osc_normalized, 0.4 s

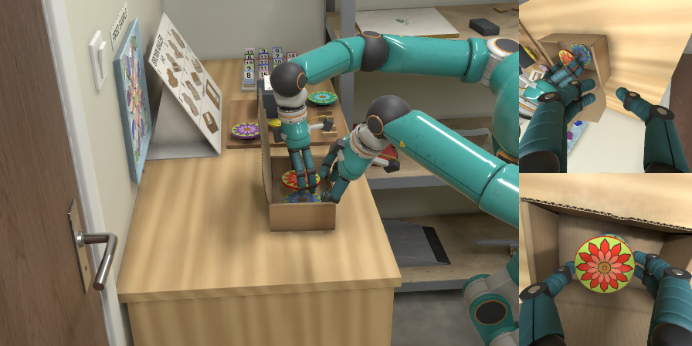R 594 -4 63, -11 -2 -99, -18 98 0, 78, tips 0 -50 146, 12 45 147, -12 45 147. L 557 192 158, 36 -50 -79, 22 87 -45, 29, tips 0 24 145, 12 -22 147, -12 -22 146. Base. Camera 679 1305 801, 0 -88 -48, -100 2 -4

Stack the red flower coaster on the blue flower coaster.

[0.005, 0.027, -0.212, 0.000, 0.000, 0.000, -0.03, 0.000, -0.096, 0.006, 0.000, 0.084, 0.007, 0.000, 0.074, 0.006, 0.000, 0.000, 0.000, 0.000, 0.000, 0.000, 0.54, 0.000, 0.000, 0.000, 0.000, 0.000, 0.000, 0.000, 0.000, 0.000, 0.000, 0.000, 0.000]
